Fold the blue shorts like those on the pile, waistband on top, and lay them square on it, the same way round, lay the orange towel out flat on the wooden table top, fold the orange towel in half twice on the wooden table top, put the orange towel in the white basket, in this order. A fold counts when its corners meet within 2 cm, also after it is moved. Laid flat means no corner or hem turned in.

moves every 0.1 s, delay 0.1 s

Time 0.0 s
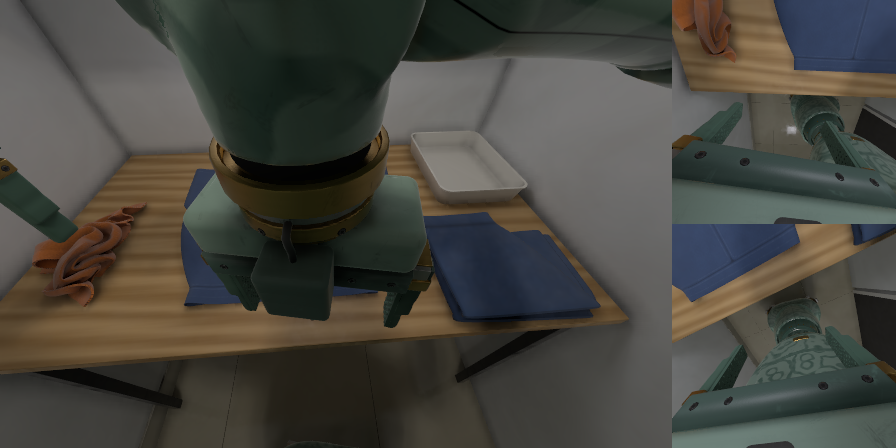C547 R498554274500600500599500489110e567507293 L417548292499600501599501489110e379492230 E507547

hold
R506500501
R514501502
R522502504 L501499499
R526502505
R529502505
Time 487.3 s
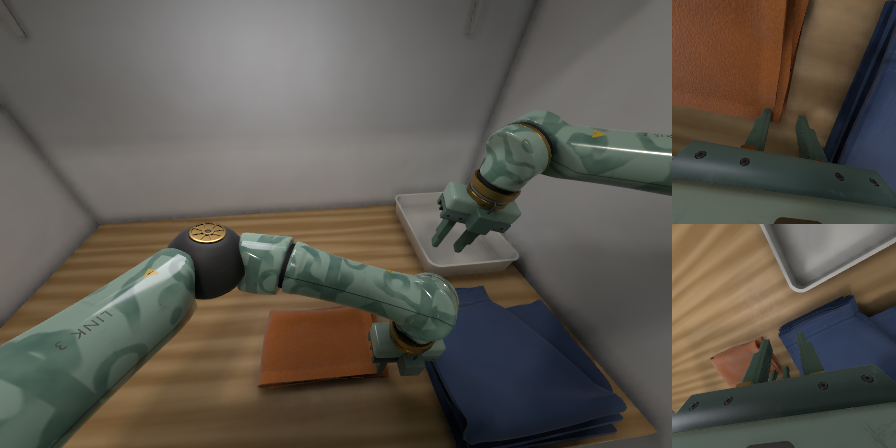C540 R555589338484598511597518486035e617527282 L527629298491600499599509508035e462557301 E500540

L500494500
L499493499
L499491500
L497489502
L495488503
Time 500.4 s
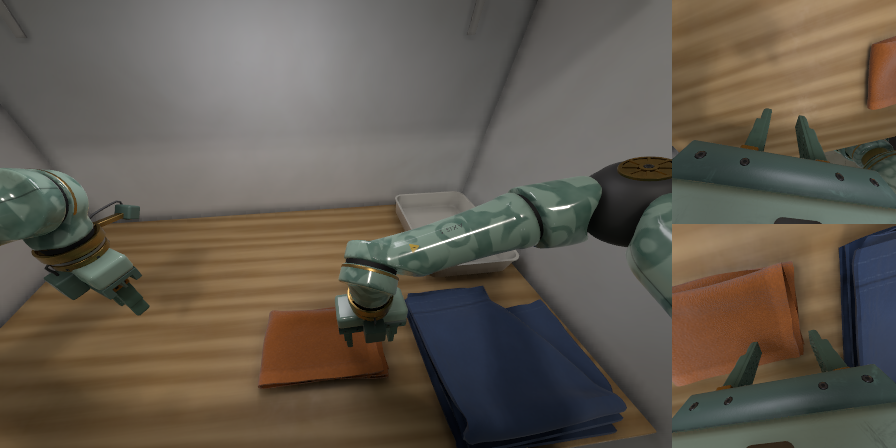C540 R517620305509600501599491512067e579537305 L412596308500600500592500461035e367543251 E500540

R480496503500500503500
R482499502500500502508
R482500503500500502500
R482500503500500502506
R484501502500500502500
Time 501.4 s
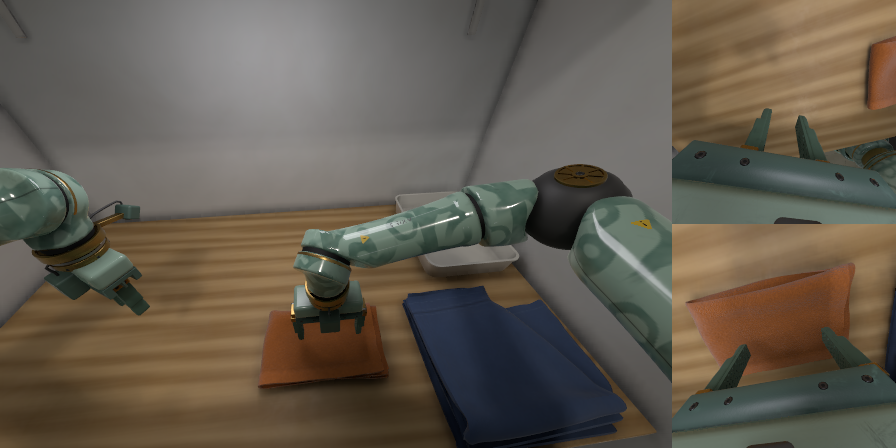C540 R498620308501600500599499512100e565541307 L412596308500600500592500461035e367543251 E500540

hold
R499500500
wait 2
R500500500
R500500501
R501500502 B498500500
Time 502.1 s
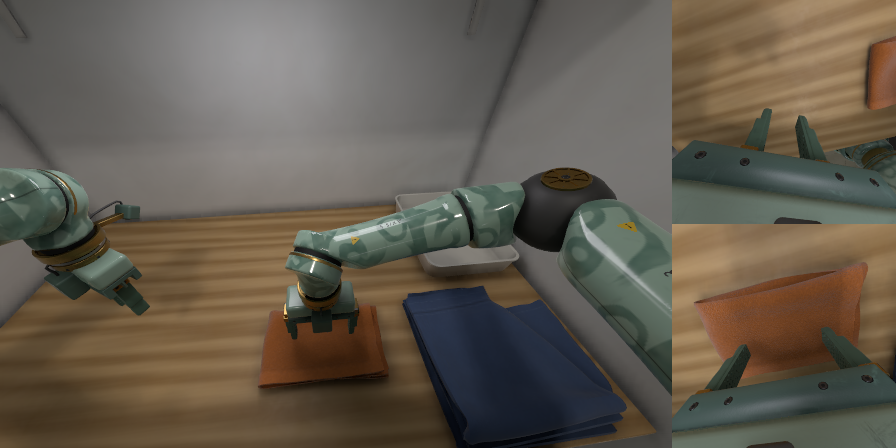C540 R495621309501600500599499512100e563542307 L412596308500600500592500461035e367543251 E500540

R501500503 B496500501
R502499504 B495500502
R502499505 B494500502
R502499507 B493500502
R502499508500501500500 B492500502
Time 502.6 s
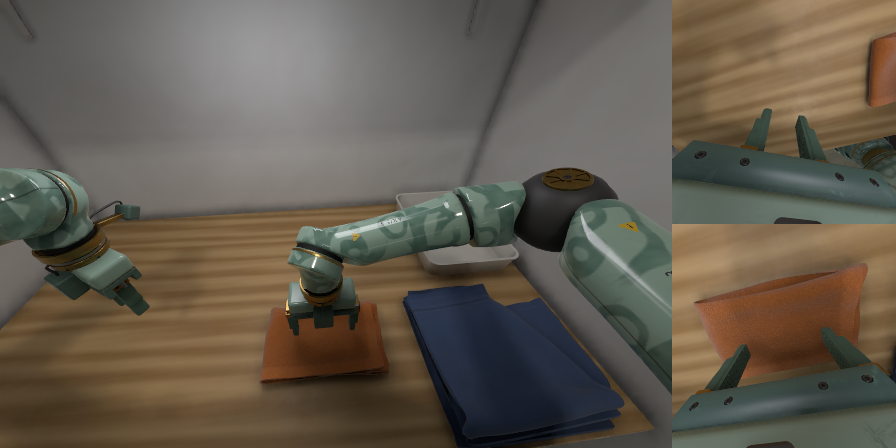C540 R495621311501600500599499512100e563542307 L412596308500600500592500461035e367543251 E500540

R502499509 B491500503
R503500510 B490500503
R503500512500501500500 B488500503
R504499513 B487500504
R504499513 B487500504
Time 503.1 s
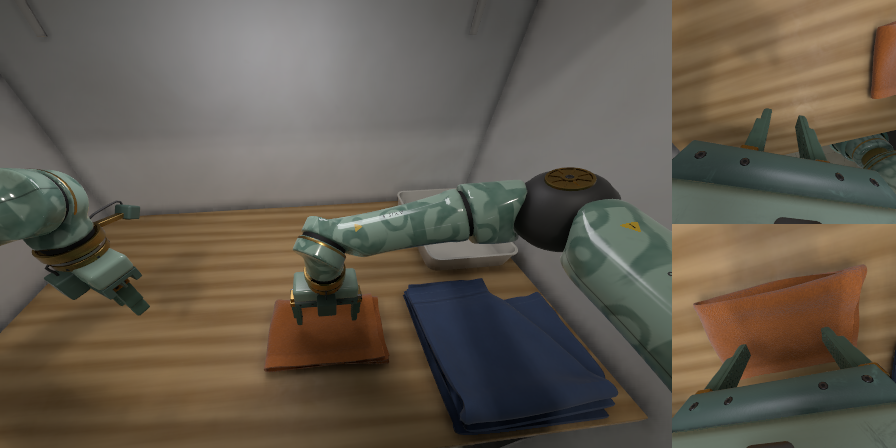C540 R496621316501600500599499510100e564541307 L412596308500600500592500461035e367543251 E500540

R504499514500501501500 B486500504
R504500515 B485500505
R504499515500501500500 B485500505
R504499515 B484500505
R505500516501501500500 B484500505
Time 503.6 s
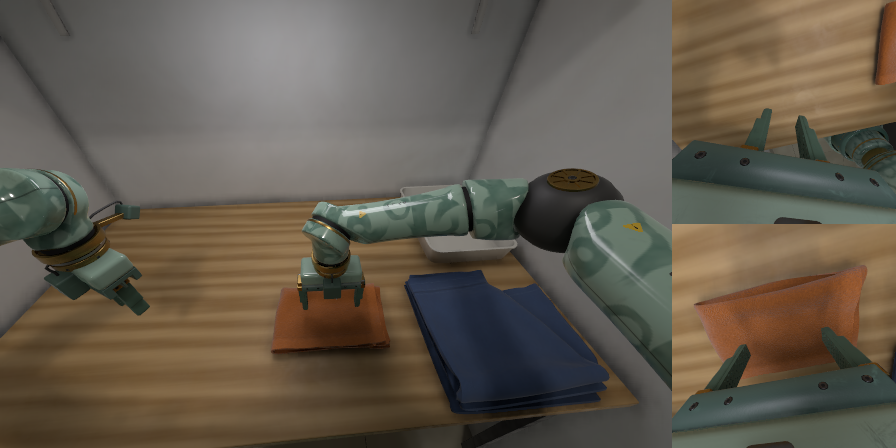C540 R498621324500600500600500509100e565542306 L412596308500600500592500461035e367543250 E500540

R505500517501502500500 B483501505
R505499517 B483501505
R505499516500501500500 B483500505
R505499516500501500500 B484500505
R506499517500501500500 B484500505
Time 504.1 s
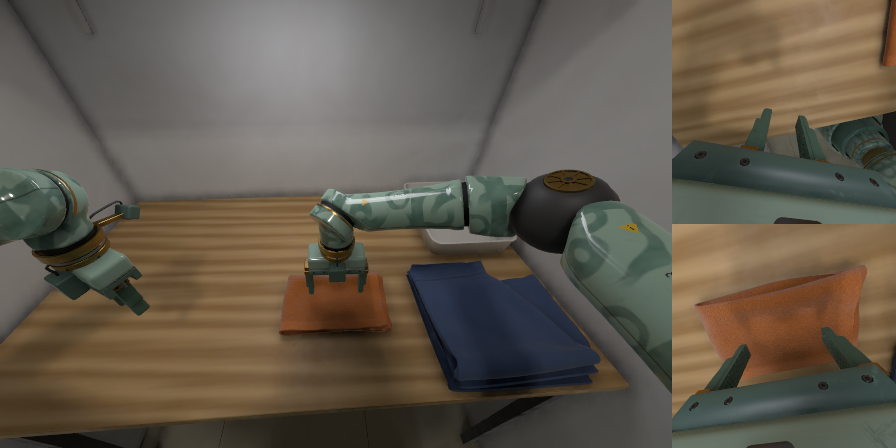C540 R501621334500600500600500506100e564542307 L412596308500600500592500461035e368543251 E500540

R505499517500501500500 B484500505
R505500515 B484500505
R505500514501501500500 B485500505
R505500515 B485500504
R505499514500501500500 B486500504
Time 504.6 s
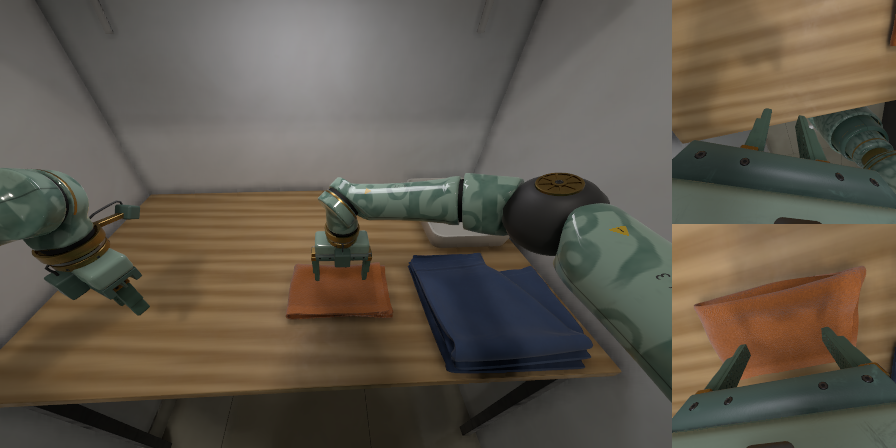C540 R504621343500600500600500505100e562543307 L412596308500600500592500461035e367543251 E500540

R505499513500501500500 B486500504
R504499512 B487500504
R504500511500501500500 B488500504
R504500510 B490500503
R503500509 B491500503
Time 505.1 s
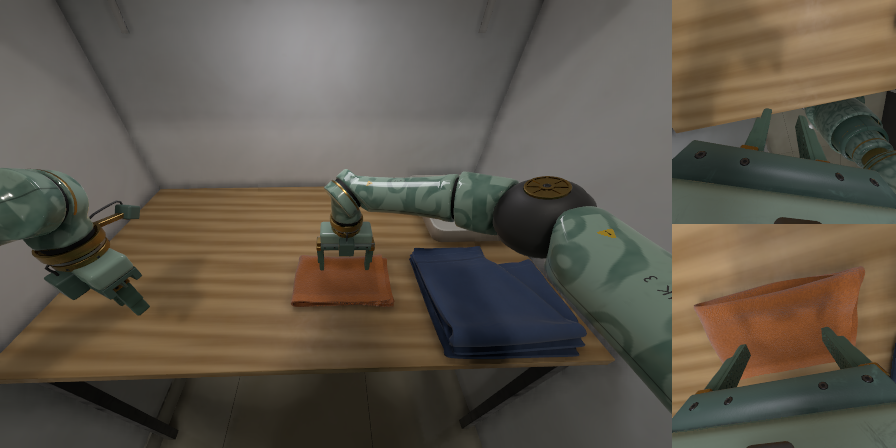C540 R506621350500600499600500503100e560544307 L412596308500600500592500461035e367543251 E500540

R503500509501501500500 B492500503
R502499507 B493500502
R502499505 B494500501
R502500504 B495500501
R502499503 B497500501
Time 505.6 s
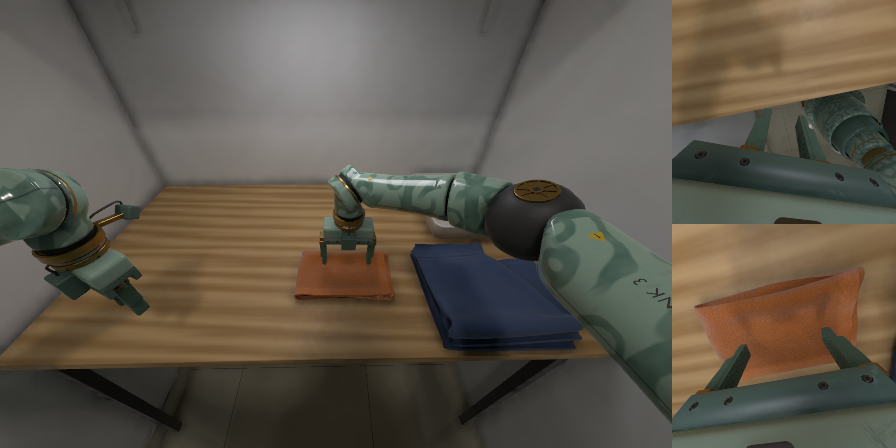C540 R507621355500600500600500502100e558545306 L412596308500600500592500461035e367543251 E500540

R501499502 B498500501
hold
hold
hold
R500502499
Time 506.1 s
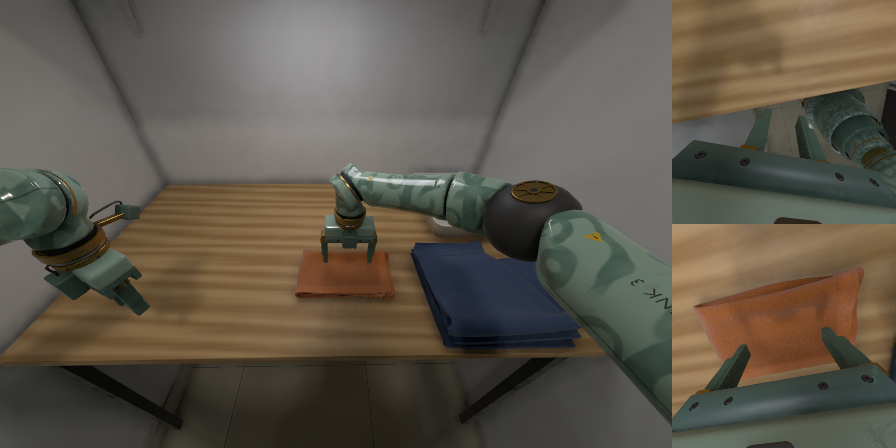C540 R508621356500600500600500502100e557545306 L412596308500600500592500461035e367543251 E500540

R500505498
R500508498
R500510497
R500511497
R500511498
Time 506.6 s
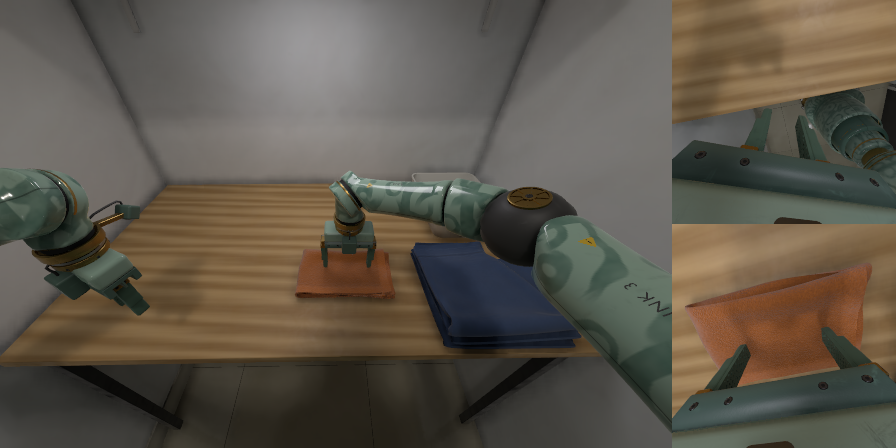C540 R508624355500600500600500502100e557547306 L412596308500600500592500461035e367543251 E500540

R500510499
R500508500
R500506500
R500505499
R500503499
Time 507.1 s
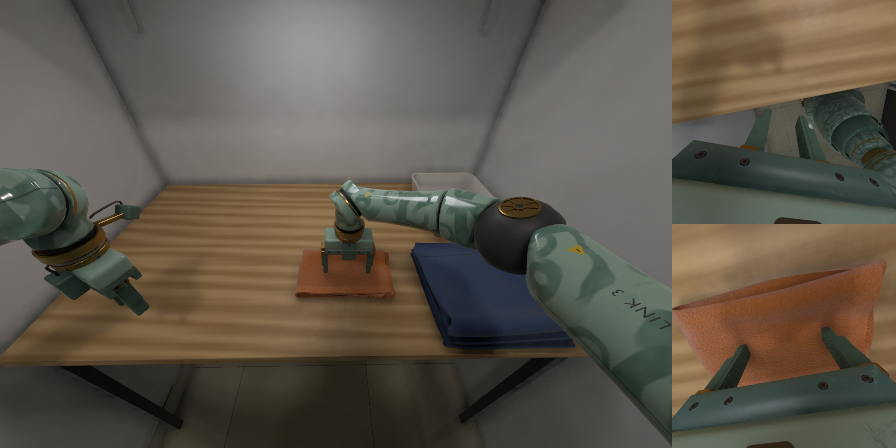C540 R508629355500600500600500502100e556551306 L412596308500600500592500461035e367543251 E500540

R500502500
hold
hold
R500501500500502500500
R500502501500504500500
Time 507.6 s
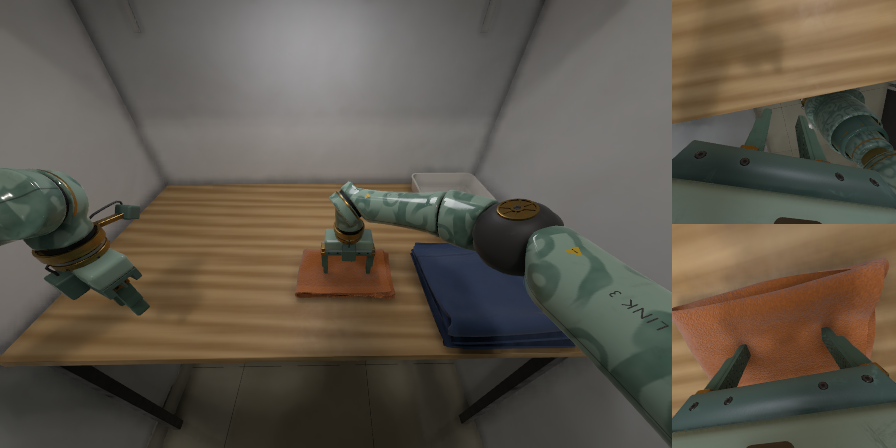C540 R508630355500600500600500501100e556551306 L412596308500600500592500461035e367543251 E500540

R500501502500506500500
R500501503500507501500
R501501503500508501500
R501501503500508500500
R501501503500509500500
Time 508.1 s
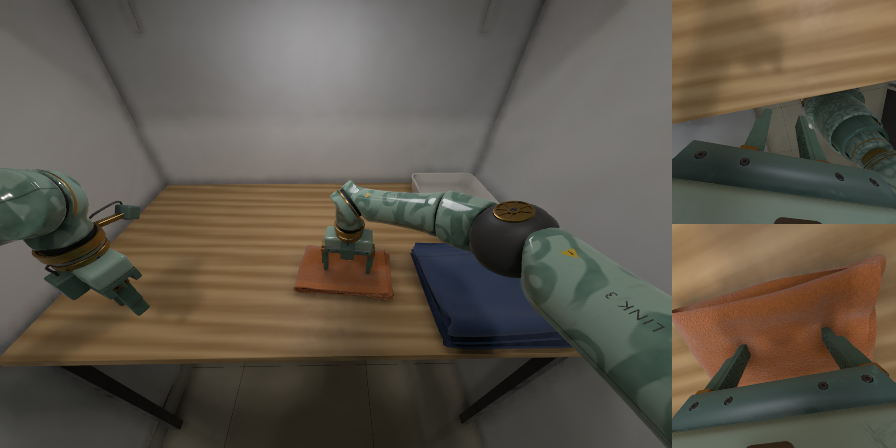C540 R508630356500600500600500491100e555552306 L412596308500600500592500461035e367543251 E500540

R501501503500510500500
R501501503500511500500
R501501503500511500500
R501501503500512500500
R501501502500512500500
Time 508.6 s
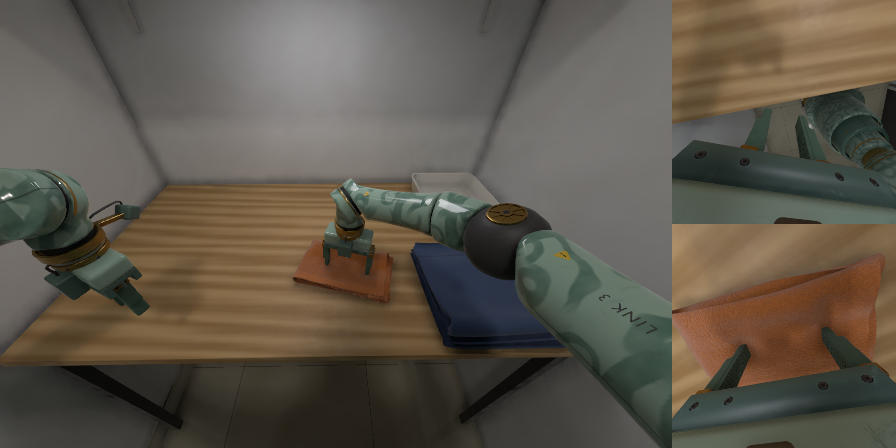C540 R508630358500600500596500471100e553553306 L412596308500600500592500461035e367543251 E500540

R502501502500511500500
R502501502500511500500
R502501501500512500500
R502501501500512500500
R502501501500511501500
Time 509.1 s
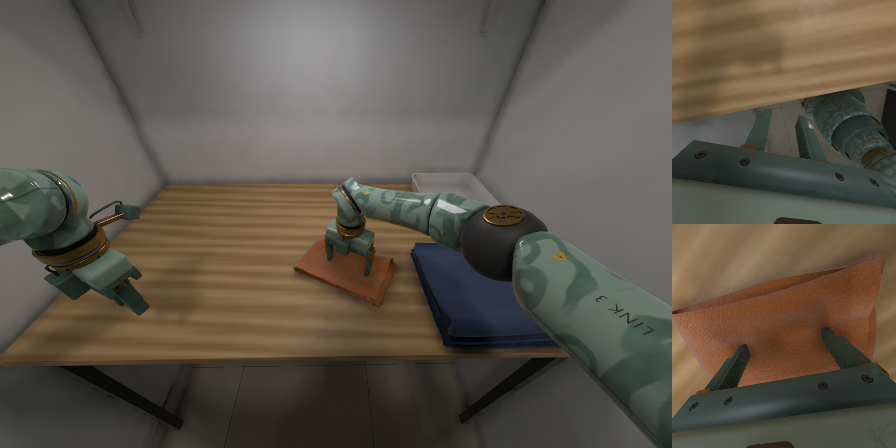C540 R509630359500600500588500452100e552553305 L412596308500600500592500461035e367543251 E500540

R502501501500510501500
R503501500499511500500
R503501500499511500500
R502501499500510500500
R502501499500509500500
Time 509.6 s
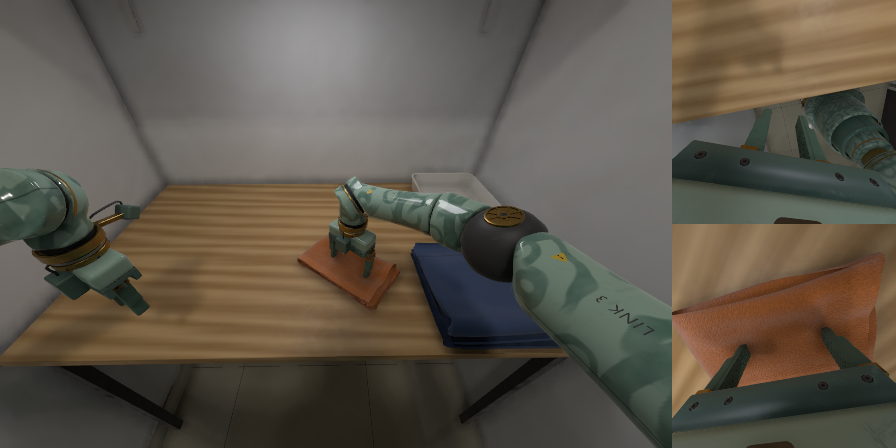C540 R510630360500600500577500436100e553553305 L412596308500600500592500461035e367543251 E500540

R502501499500508500500
R502501498500508500500
R502501498500507500500
R502501498500506500500
R502501498500506500500
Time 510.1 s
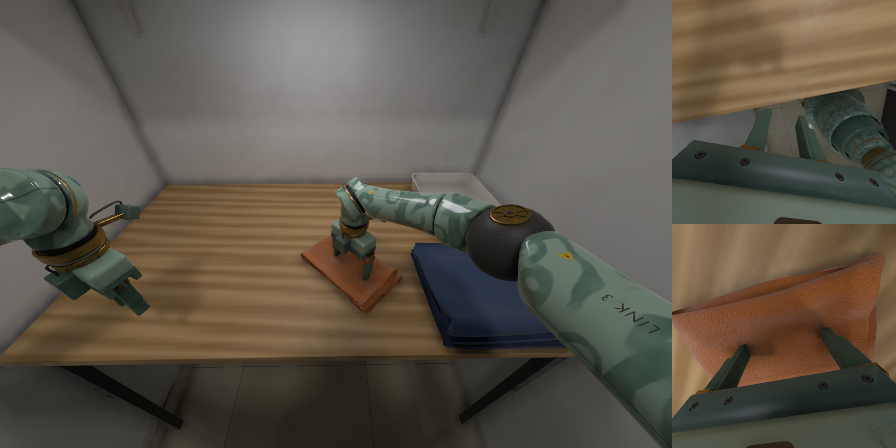C540 R511630359500600500568500426100e554553306 L412596308500600500592500461035e367543251 E500540

R502501498500505500500
hold
hold
R501501499500503500500
R501501498500505500500
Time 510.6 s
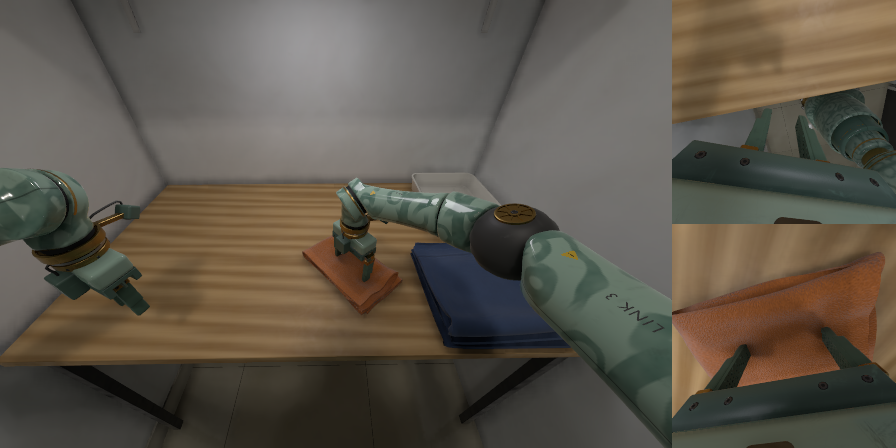C540 R511630359500600500563500423100e555553306 L412596308500600500592500461035e367543251 E500540

R502501497500506500500
R502501497500506500500
R502501496499507500500
R502501495499508500500
R502501495500508500500
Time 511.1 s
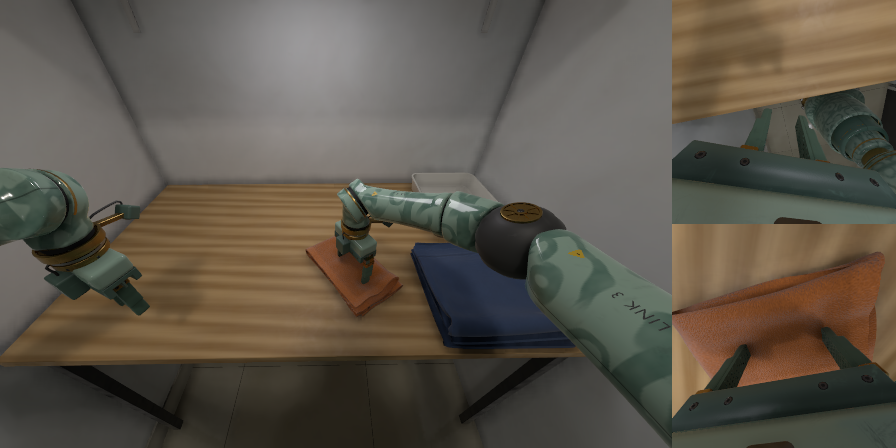C540 R512630357500600500554500416100e557552306 L412596308500600500592500461035e367543251 E500540

R502501495500508500500
R502501494500508500500
R502501493500508500500
R502501492499508500500
R502501492499509500500
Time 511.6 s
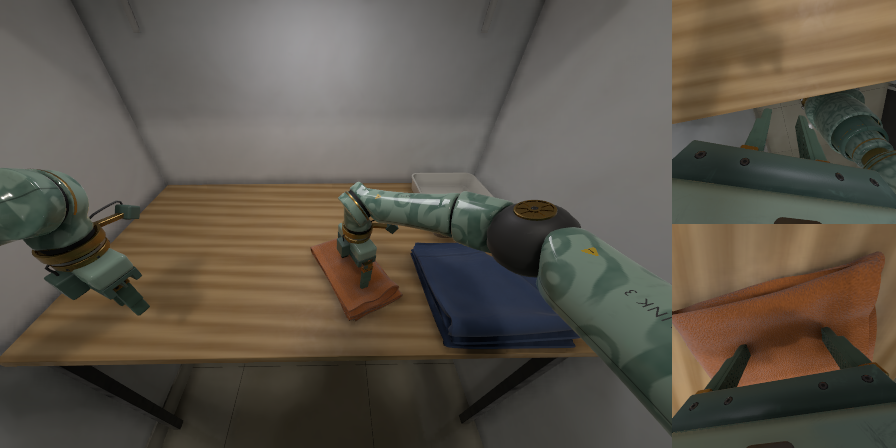C540 R512630355500600500542500409100e561552306 L412596308500600500592500461035e367543251 E500540

R502501491500509500500
R502501490500508500500
R502501489500508500500
R501501488500508500500
R501501488499508500500
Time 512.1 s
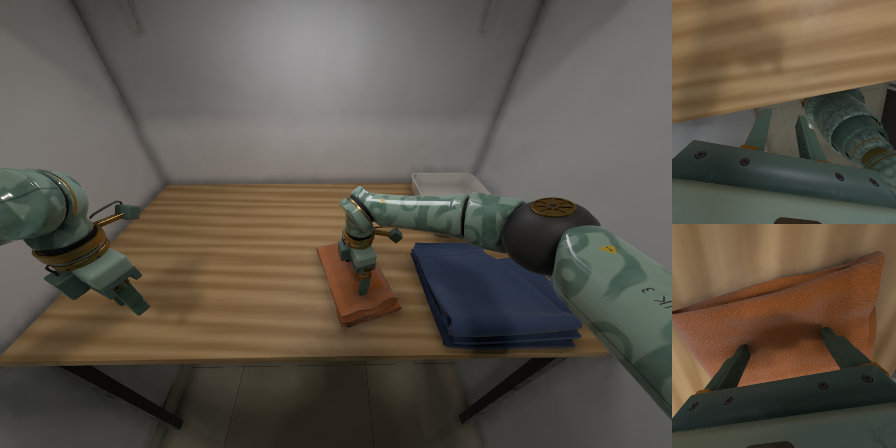C540 R513630350500600501527501404100e566551306 L412596308500600500592500461035e367543251 E500540

R501501488499508500500
R501501487500507500500
R501501487500506500500
R501501487499505500500
R500501487499505500500
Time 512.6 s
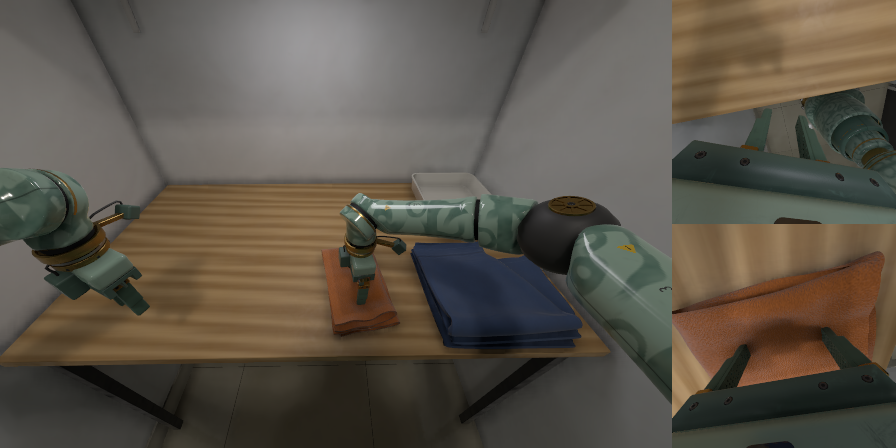C540 R513630345500600501516501401100e570550306 L412596308500600500592500461035e367543251 E500540

R500501488500504500500
R500501488500503500500
R500501488499503500500
R500501488499503500500
R500501489
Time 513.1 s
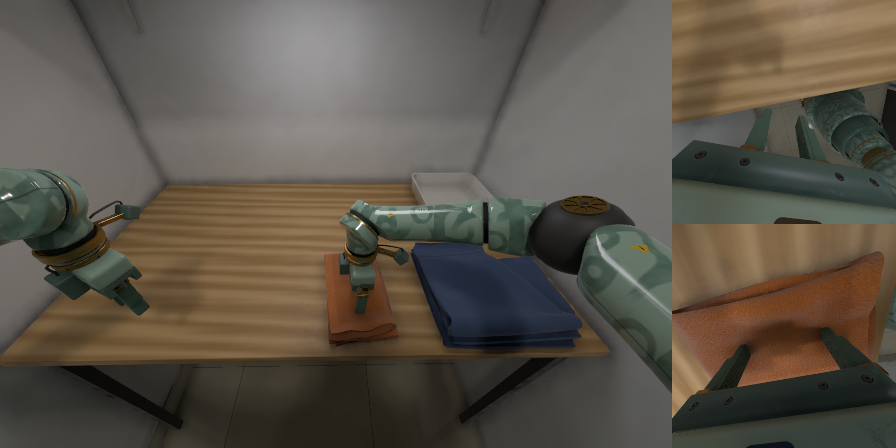C540 R513630338500600500508500400100e573550306 L412596308500600500592500461035e367543251 E500540

R500501489500502500500
R499501489500503500500
R500501490
R500501490499501500500
R500501490499501500500
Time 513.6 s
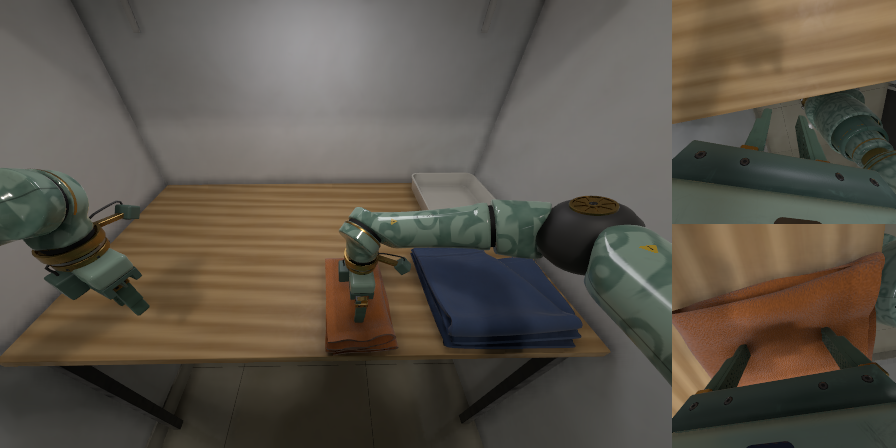C540 R513630333500600501505501400100e575550305 L412596308500600500592500461035e367543251 E500540

R500501491500502500500
R500502492
R500502492
R499501492
R500501493499501499500
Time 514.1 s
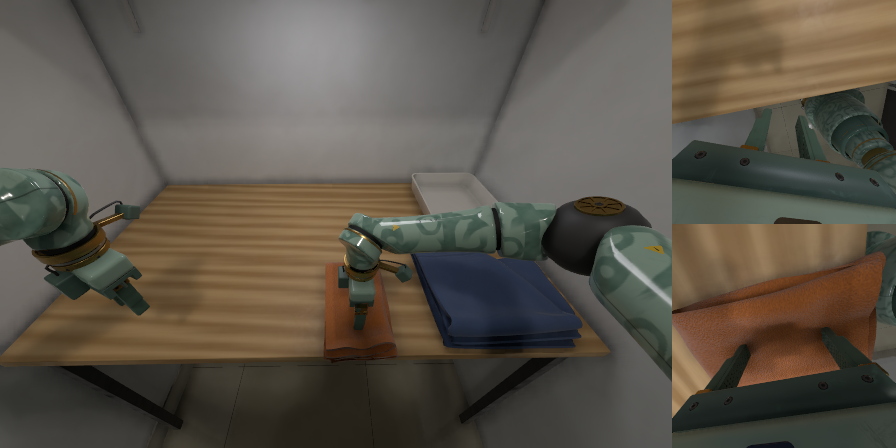C540 R513630330500600501503501400100e577550305 L412596308500600500592500461035e367543251 E500540

R500501494
R500501494
R500501494
hold
hold
